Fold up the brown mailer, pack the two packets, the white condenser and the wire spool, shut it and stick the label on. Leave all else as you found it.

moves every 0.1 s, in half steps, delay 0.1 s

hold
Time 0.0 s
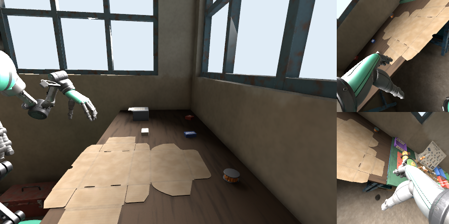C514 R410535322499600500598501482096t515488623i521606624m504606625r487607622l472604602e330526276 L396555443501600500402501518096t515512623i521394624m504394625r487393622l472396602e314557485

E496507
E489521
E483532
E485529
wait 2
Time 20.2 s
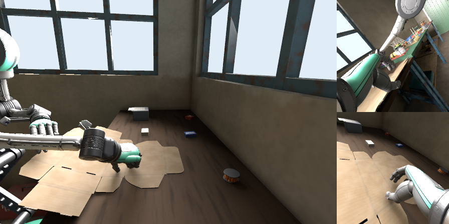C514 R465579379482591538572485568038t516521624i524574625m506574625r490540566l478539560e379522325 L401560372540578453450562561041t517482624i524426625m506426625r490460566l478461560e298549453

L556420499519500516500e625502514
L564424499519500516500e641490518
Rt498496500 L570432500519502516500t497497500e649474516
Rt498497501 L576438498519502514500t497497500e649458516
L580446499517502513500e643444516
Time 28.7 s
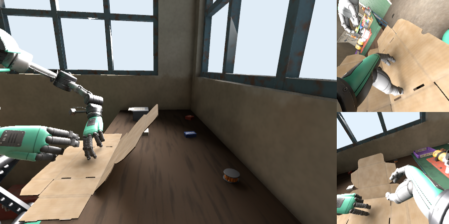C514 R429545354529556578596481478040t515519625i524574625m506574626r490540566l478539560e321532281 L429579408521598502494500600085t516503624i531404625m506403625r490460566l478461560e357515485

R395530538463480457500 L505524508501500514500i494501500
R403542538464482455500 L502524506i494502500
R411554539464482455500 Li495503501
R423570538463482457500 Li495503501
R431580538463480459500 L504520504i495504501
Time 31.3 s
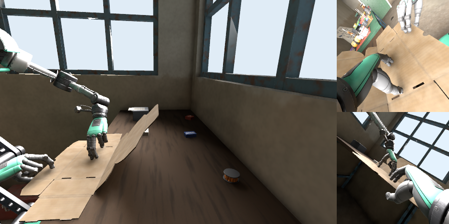C514 R396584375559564548551424540040t515519625i524574625m506574626r490540566l478539560e294538298 L430579409512599501493500600083t516502625i523401625m506407625r490459560l479460554e360515482

R518440501493500507500 Lt499500500r500500503l500501502
R528440502491500509500 Ll500501502
R540442505491500511500 Lr500500502l501501502
R548448506491500511500t498506499
R554460506491500511500t498508499 Lr500500501
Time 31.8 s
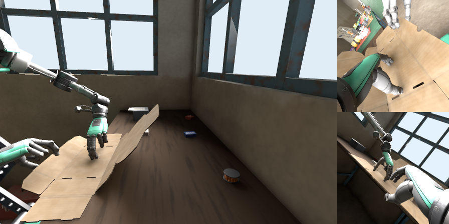C514 R401571376554572545556430545045t516514625i524574625m506574626r490540566l478539560e300536291 L430579409512599501493500600084t516502625i522401625m506405625r490459563l478461557e360515482

R560472507489500511500t498510499 Lt499501500r500500501l500500501
R566486507489500511500t498511499
R568500508491500511500t498512499 Lr500500501
R568514508491500511500t497512499
R558520507491500509500t497512498
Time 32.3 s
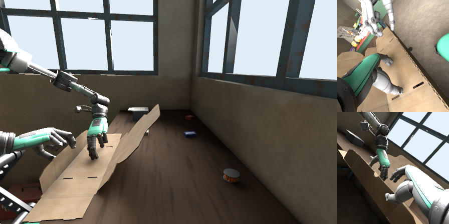C514 R415565378546580538563441550043t516516625i524574625m506574626r490540566l478539560e320536286 L430579409512599501493500600084t516502625i521401625m506404625r490460565l479461558e360515482

R536516503
R504506494503502506500t498509498
R472492474519510518500
R456488452530518531500t498504500
R457500440531520539500t498501500
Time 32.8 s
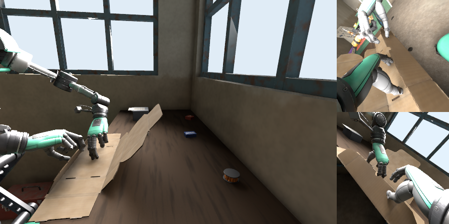C514 R419567376539584538570446548033t515526623i524574625m506574626r490540566l478539560e326534285 L430579409512599501493500600085t515503625i521401625m506404625r490460565l479461558e360515482

R469516435528518544500t499498501
R479526434526518546500t499497501
R483530432524518546500t500496501
R483532432524518546500t501495501
R489526443521514540500
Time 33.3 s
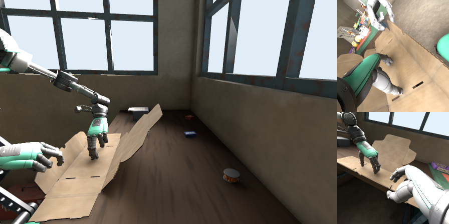C514 R410570361514582555592469522035t513524624i524574625m506574626r490540566l478539560e319522273 L430579409512599501493500600085t515503625i521401625m506404625r490460565l479461558e360515482

R495516467510508523500t501497500
hold
hold
R502500502500500500500
R512498501500498502500
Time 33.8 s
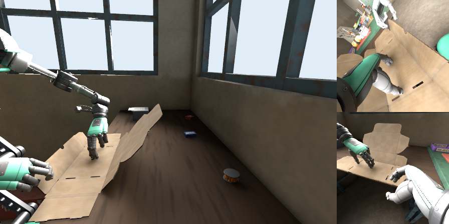C514 R408573353504579562598485514039t515520624i524574625m506574626r490540566l478539560e321514267 L430579409512599501493500600085t515503625i521401625m506404625r490460565l479461558e360515482

R538496497502492502500
R561490495502486502500e575470492
R568478504500486502500e566486503
R558470523500488500500e551512516
R545470542500488500500
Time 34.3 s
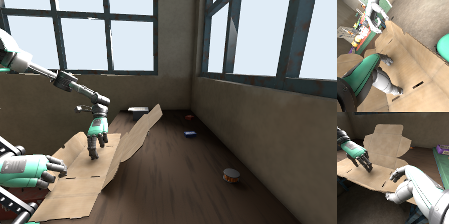C514 R419570354497578562597486522041t514518625i524574625m506574626r490540566l478539560e334510267 L430579409512599501493500600085t515503625i521401625m506404625r490460565l479461558e360515482

R532478555500488500500t502502500
R517484564500488500500
R501496566500488500500t503502500
R481504563500488500500t503502500
R467512556500488500500t504502500
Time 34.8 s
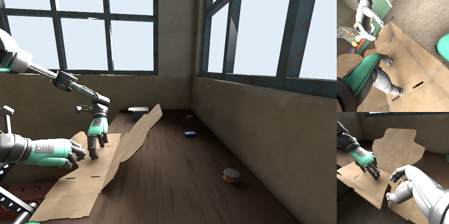C514 R423566368490578562593486533041t513518624i524574625m506574626r490540566l478539560e342519274 L430579409512599500493500600085t515503625i521401625m506404625r490460565l479461558e360515482

R456524545500490500500t503502500
R459526533500492500500
R474516518
R502490502500498500500t501499500
R533454489
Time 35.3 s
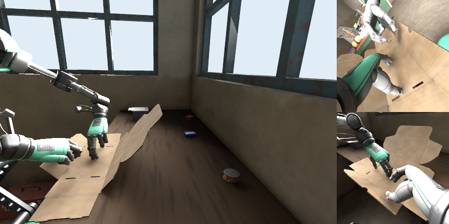C514 R414570377486578561591486540038t516521624i524574625m506574626r490540566l478539560e342523277 L430579409512599501493500600085t515503625i521401625m506404625r490460565l479461558e360515482

R556430472502500502500t500498500
R565428447503502506500t499498500
R566440423505502510500
R572456410507502515500t498499500
R578476410507504519500t499500500
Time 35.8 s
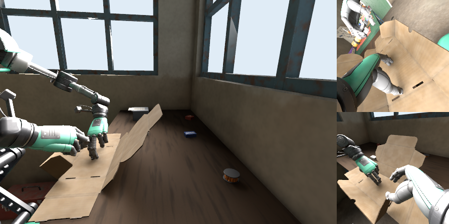C514 R428554364482576563592489539040t516519624i524574625m506574626r490540566l478539560e347516274 L430579409512599501493500600085t515503625i521401625m506404625r490460565l479461558e360515482

R585500417508504521500
R588526427508504521500
R587554443508504521500
R579572462506504521500
R568584481507504519500
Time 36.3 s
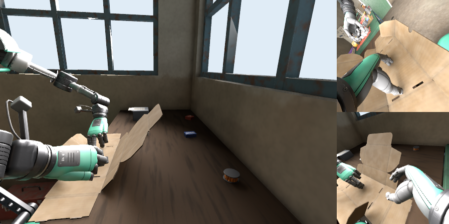C514 R449559345471566569593503536040t515519624i524574625m506574626r490540566l478539560e358519283 L430579409512599501493500600085t515503625i521401625m506404625r490460565l479461558e360515482

R557584495505504514500
R539572513501504510500
R524554530500502506500
R508536545498502504500
R500518550
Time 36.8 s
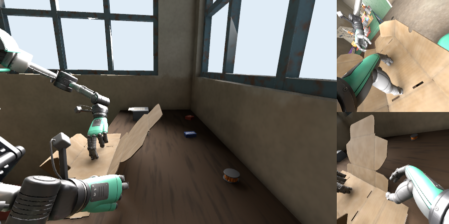C514 R460575348466560572593511534040t515519624i524574625m506574626r490540566l478539560e374520304 L430579409512599501493500600085t515503625i521401625m506404625r490460565l479461558e360515482

R497506534
R501502514
R502502502
hold
hold
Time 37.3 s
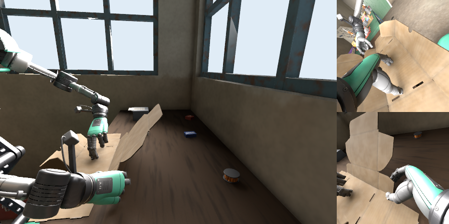C514 R459577354466561572593512534040t515519624i524574625m506574626r490540566l478539560e374522306 L430579409512599500493500600085t515503625i521401625m506404625r490460565l479461558e360515482

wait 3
R500502500
hold
hold
R502500500
hold
R494496500500504498500
R476484502502510494500
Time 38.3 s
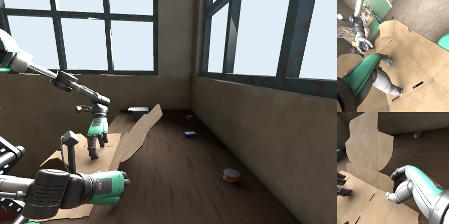C514 R459577354467561572594512533040t515519624i524574625m506574626r490540566l478539560e373522306 L430579409512599500493500600085t515503625i521401625m506404625r490460565l479461558e360515482

R458476503505520490500e418524419
R447476510507530487500e401520412
R442478519507536487500e402508420
R447476534503534490500i500499500
R458474545496530496500
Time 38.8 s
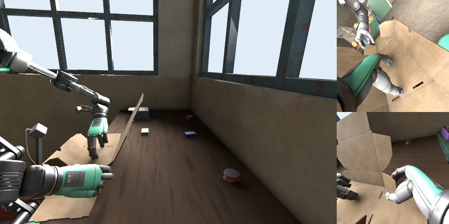C514 R448572356491560579599502510040t515519624i523575625m506574626r490540566l478539560e354527287 L430579409512599500493500600085t515503624i521401625m506404625r490460565l479461558e360515482

R470478552494524500500
R478482554492520501500
R487492559490522503500i501499500e476556542
R499498562487528507500e476580574
R511506559489534513500
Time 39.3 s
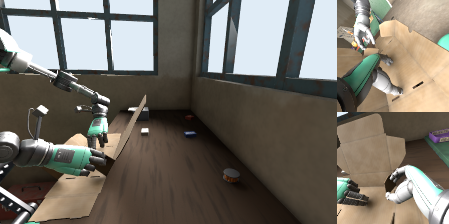C514 R442568369507566574599502489040t515519624i524574626m506574626r490540566l478539560e347527284 L430579409512599500493500600085t515503624i521401625m506404625r490460565l479461558e360515482

R520512556491538515500
R524520554496540520500
R528526548500542522500
R523522534501534518500
R513512517
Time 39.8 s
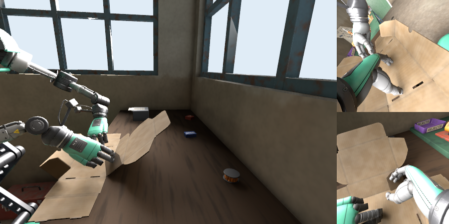C514 R447571383520571567589515457040t515519624i524574625m506574626r490540566l478539560e347542308 L430579409512599500493500600085t515503625i521401625m506404625r490460565l479461558e360515482

hold
R502504500
Rm500501500
hold
Ri500501500
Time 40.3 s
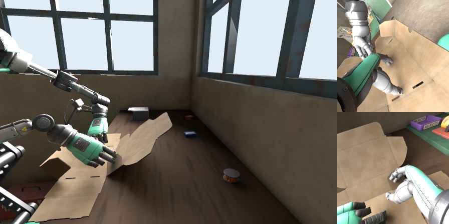C514 R448572384522572566587517453039t515519624i524574625m506574625r490540566l478539560e348543313 L430579409512599500493500600085t515503625i521401625m506404625r490460565l479461558e360515482

R502504500
hold
hold
R500496498m500501500
R491466485
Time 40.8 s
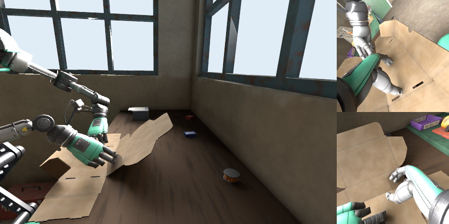C514 R448572384521572566587517453040t515519624i524574625m506574625r490540566l478539560e348543313 L430579409512599500493500600085t515503625i521401625m506404625r490460565l479461558e360515482

R483434468498498496500
R472430454491486483500i499500500e481482432
R466442445482474470500
R463460443477470464500
R463472443475470462500
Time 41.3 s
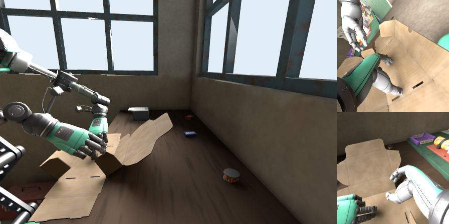C514 R441558373525574562593500463040t515519624i523574625m506575625r490540566l478539560e343540300 L430579409512599500493500600085t515503625i521401625m506404625r490460565l479461558e360515482

R463484443475468462500
R462494445477468462500m500499500
R462506445477468462500
R462516445477468464500
R462526445477468464500
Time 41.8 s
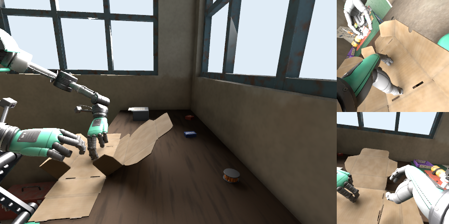C514 R431556358535577554592462493040t515519624i523574625m506574625r490540566l478539560e330528279 L430579409512599500493500600085t515503625i521401625m506404625r490460565l479461558e360515482

R462536447477468462500
R460548445477468462500
R461560443477470462500
R461572441477470462500
R464580445477470464500
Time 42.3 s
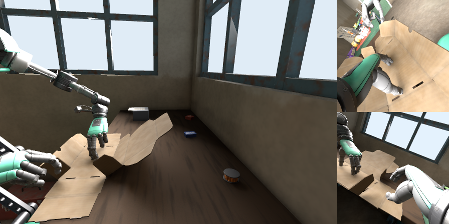C514 R421567343547573549571436528040t515519624i523574625m506574625r490540566l478539560e314522273 L430579409512599500493500600085t515503625i521401625m506404625r490460565l479461558e360515482

R481586458480476472500
R500584476488484481500
R509554491495492492500
R506520498498496498500
hold
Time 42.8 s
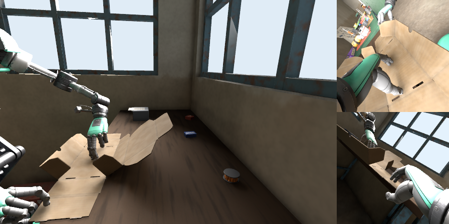C514 R419585335553569548552428546040t515519624i523574625m506574625r490540566l478539560e311530281 L430579409512599500493500600085t515503624i521401625m506404625r490460565l479461558e360515482

hold
hold
hold
R502498500
hold
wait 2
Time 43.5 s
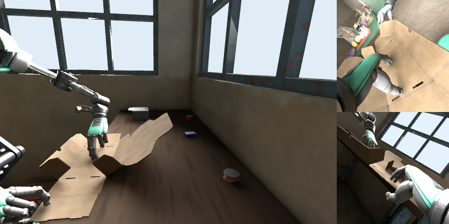C514 R419584335553570549552428546040t515519624i523574625m506574625r490540566l478539560e312530280 L430579409512599500493500600085t515503624i521401625m506404625r490460565l479461558e360515482

R512498501
R522498504
R528498506
R528492506498496500500
R524464504494482505500
R520436504487466511500e567428437
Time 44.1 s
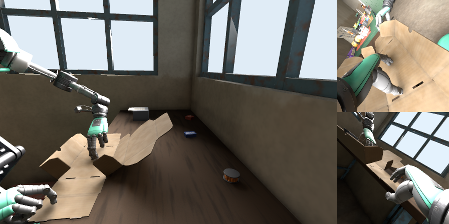C514 R423584336552570549552428547040t515519624i523574625m506574625r490540566l478539560e316531280 L430579409512599500493500600085t515503625i521401625m506404625r490460565l479461558e360515482

R515424511485460513500
R512424523483462513500
R509424533483464511500t499501500
R509426539483464511500
R506434549481464510500t499502500
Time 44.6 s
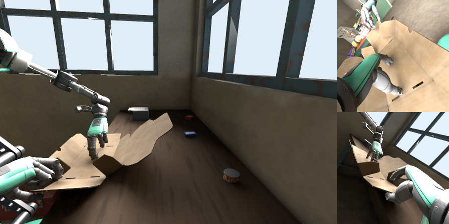C514 R426566340529580552539441570041t516518624i523574625m506574625r490540566l478539560e334511267 L430579409512599500493500600085t515503624i521401625m506404625r490460565l479461558e360515482

R505440557479464510500
R507448565475466508500
R508454573471466508500
R508464579471466506500t499503500
R505474581470466504500
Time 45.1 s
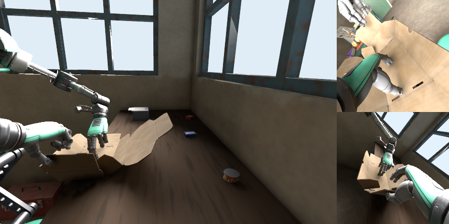C514 R426552355508592540518460590041t515518625i523574625m506574625r490540566l478539560e351506271 L430579409512599500493500600085t515503624i521401625m506404625r490460565l479461558e360515482

R503486585466468503500
R501494586464472501500
R499510584460478499500t500502499
R498522576458484497500
R498518548472490498500
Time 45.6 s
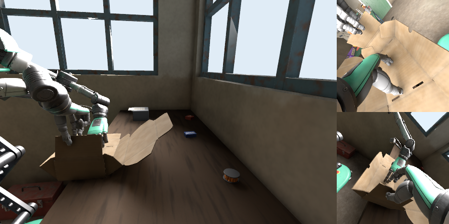C514 R425550375498600510493490599040t515519625i523574625m506574625r490540566l478539560e372506288 L430579409512599500493500600085t515503624i521401625m506404625r490460565l479461558e360515482

R501508518
hold
hold
R503460488t500494500i501506500m500506500
R504424476504500500500t500487500i501511500m500512500
